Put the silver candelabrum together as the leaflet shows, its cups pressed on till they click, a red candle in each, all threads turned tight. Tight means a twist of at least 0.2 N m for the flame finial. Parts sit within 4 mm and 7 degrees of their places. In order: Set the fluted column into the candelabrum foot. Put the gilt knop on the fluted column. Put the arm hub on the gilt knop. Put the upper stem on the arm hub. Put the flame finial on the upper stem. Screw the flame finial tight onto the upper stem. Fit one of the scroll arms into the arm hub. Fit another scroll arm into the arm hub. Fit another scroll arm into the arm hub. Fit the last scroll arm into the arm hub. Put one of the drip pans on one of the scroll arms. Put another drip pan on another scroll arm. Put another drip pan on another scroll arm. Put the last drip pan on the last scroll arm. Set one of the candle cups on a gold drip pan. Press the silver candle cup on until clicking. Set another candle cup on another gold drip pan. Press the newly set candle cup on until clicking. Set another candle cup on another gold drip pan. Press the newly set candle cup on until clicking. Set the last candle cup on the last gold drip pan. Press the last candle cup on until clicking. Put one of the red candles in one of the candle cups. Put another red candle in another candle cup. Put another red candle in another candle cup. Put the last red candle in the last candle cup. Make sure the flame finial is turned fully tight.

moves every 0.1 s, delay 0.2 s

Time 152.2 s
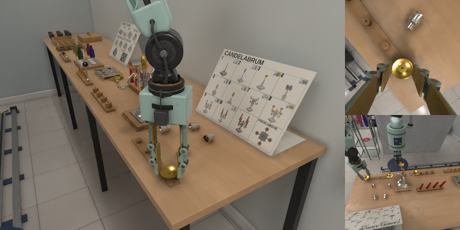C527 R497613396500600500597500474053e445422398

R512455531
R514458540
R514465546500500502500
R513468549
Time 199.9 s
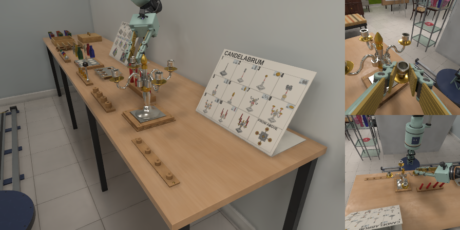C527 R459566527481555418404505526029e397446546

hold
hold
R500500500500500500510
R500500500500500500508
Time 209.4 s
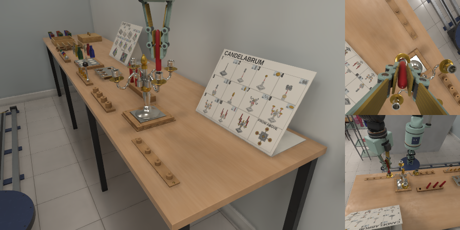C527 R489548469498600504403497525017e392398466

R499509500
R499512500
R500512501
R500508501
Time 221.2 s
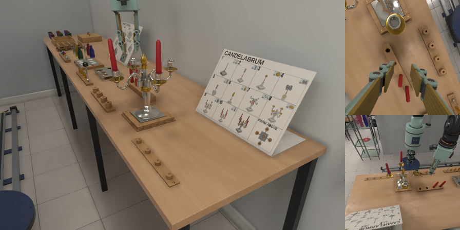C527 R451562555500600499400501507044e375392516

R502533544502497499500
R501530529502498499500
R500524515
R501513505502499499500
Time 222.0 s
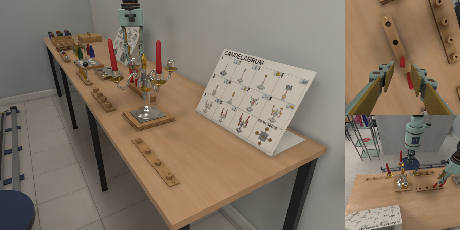C527 R452580578500600499400500500044e382411536

hold
hold
R501500499
hold
hold
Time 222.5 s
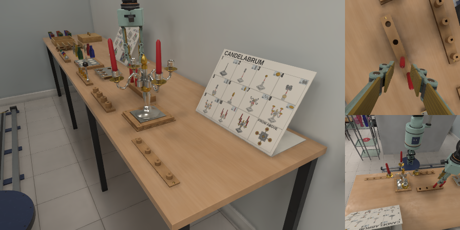C527 R452580578500600500400500500044e382410535

hold
R500513500
R500526500
R500538501
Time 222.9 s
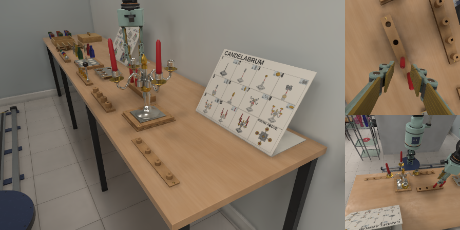C527 R452580578500600500400500500044e382410535

R499540501
R500540500
R500537500
R500527500
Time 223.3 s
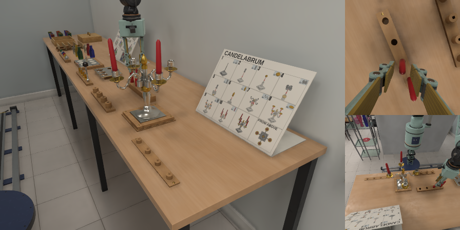C527 R452594578499600499400499500044e387420538

R500517500
R500507500
hold
hold
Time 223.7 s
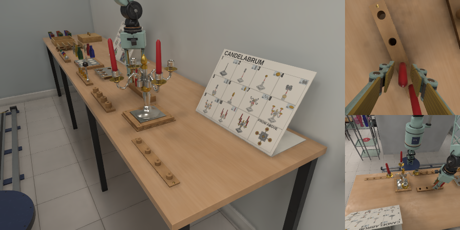C527 R452607578500600499400500500044e391428541

R500500500501500500460
R500500500500500500460
R500500499500500500460
hold
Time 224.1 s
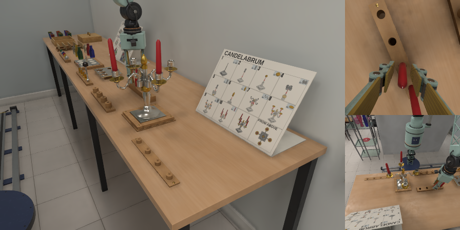C527 R452607578500600500400500500044e391428541

R500500500
hold
hold
R500500500500500500461
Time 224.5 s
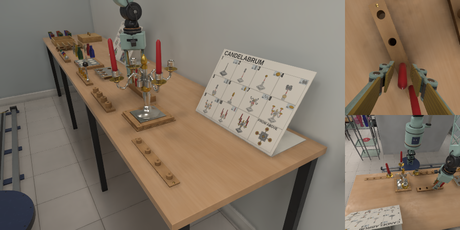C527 R452607578500600500400500500044e391428541

hold
hold
hold
hold
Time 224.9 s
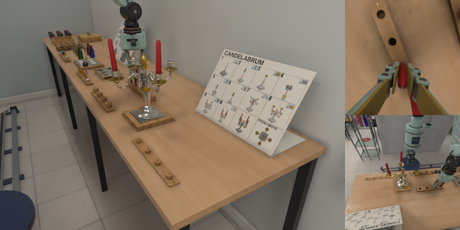C527 R452607578500600500400500500018e391428541

R500488500
R500474500
R500462498
R501457495
R502450486499500501500
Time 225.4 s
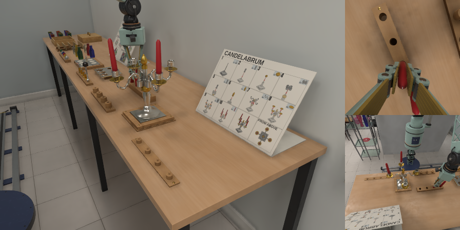C527 R452600578501600501400501500017e389424539

R502444477498500501500
R503443469498500501500
R504447463498500501500
R506452456497500501500
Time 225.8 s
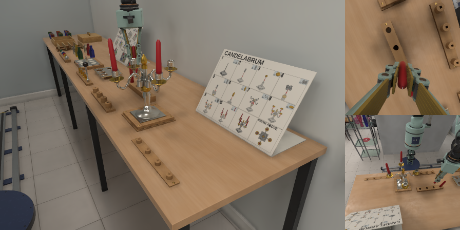C527 R452577570502600500400502500017e382408532

R506455452497500500500
R506459450
R506463447497500501500
R507470445
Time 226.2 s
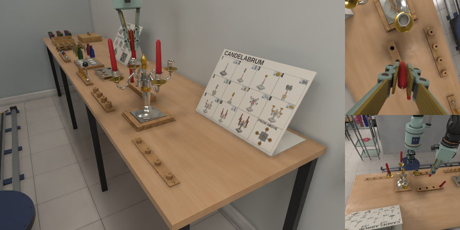C527 R454556551503600499400503500017e375392517

R507478447497500501500
R506494460
R504508475497500500500
R502511488
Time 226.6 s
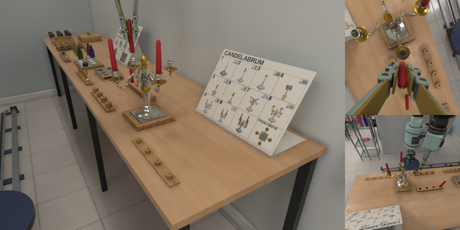C527 R457544528503600498400503500017e371382502

hold
hold
hold
hold
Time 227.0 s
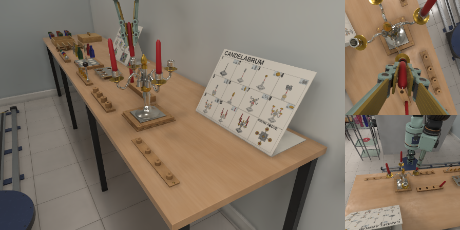C527 R457547523503600496400503500017e372383499

hold
R501503500
R501507499
R501508499
R500507500
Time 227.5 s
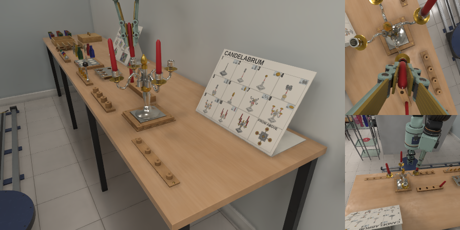C527 R457548524503600495400503500017e372383500

R500509500
R500512499
R501512499
R501509500
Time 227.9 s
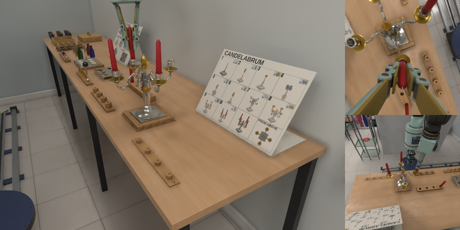C527 R457552523502600495400502500017e374385500

R500505500
hold
hold
hold
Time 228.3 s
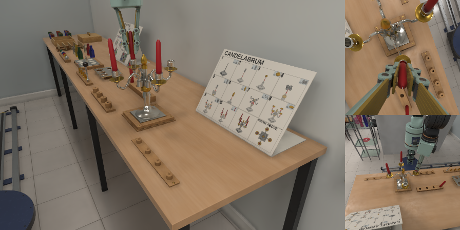C527 R458555523502600495400502500017e376387501

hold
R500500500501500500526
hold
hold
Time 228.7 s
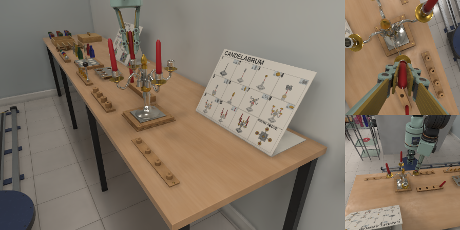C527 R458555523502600496400502500017e376387501

hold
hold
hold
hold
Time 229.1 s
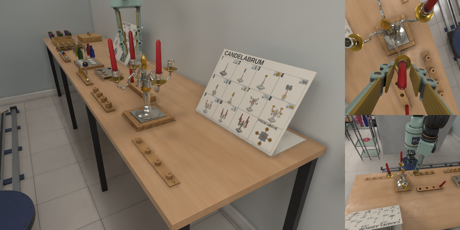C527 R457555523503600496400503500043e376387500

hold
R498495515
R495491532500499500500
R491495547500496500500
R489503555500495501500
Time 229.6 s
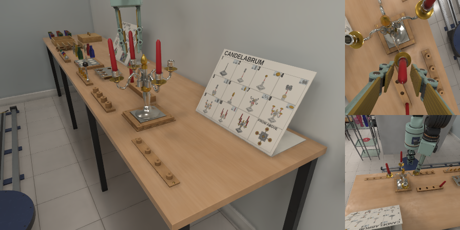C527 R457554527503600497400503500044e376387501

R488510559501494501500
R486514559502493501500
R485517558502493501500
R486520558502493501500
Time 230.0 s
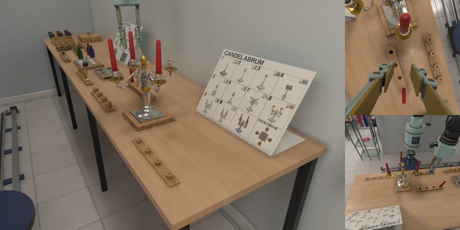C527 R453555549502600496400502493044e374390515

R486523556503493501500
R486525554503493500500
R488529550503494500500
R489532544503495500500
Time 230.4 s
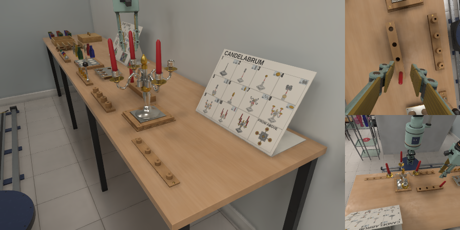C527 R446565577500600497402500481044e374398531

R493529529503497500500
R496524515503498500500
R499513505
hold
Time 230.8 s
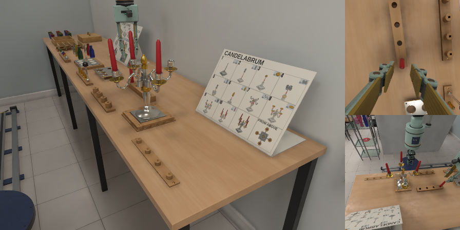C527 R443578593500600498403499475044e375409544

hold
hold
R500501500
hold
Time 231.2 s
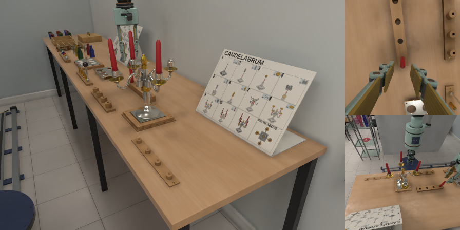C527 R443580594500600500403500474044e376411545

R500501501
hold
hold
hold
R500513500
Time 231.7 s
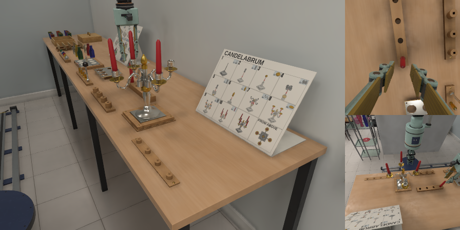C527 R442580594500600500403500474044e376411545

R500526500
R500537500
R499540499
R500540500
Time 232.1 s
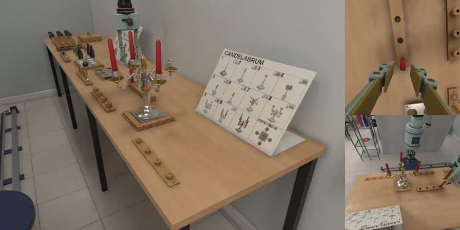C527 R443586594500600500403500474044e378415546

R500537500
R500526500
R500517500
R500507500
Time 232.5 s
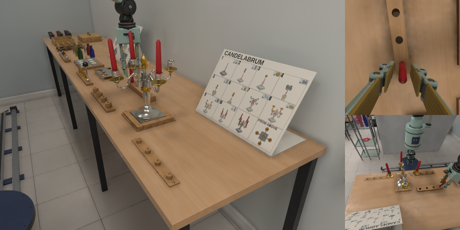C527 R442605594499600500403499474044e384426550

hold
hold
R500500500500500500460
R500501500500500500460
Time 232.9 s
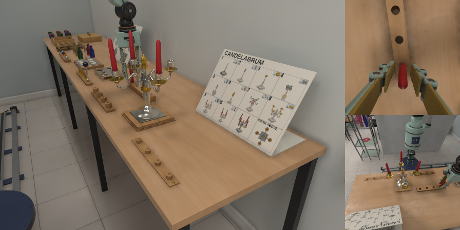C527 R442607594500600500403500474044e385429551

R500500500500500500460
R500499500500500500465
R500500500
hold
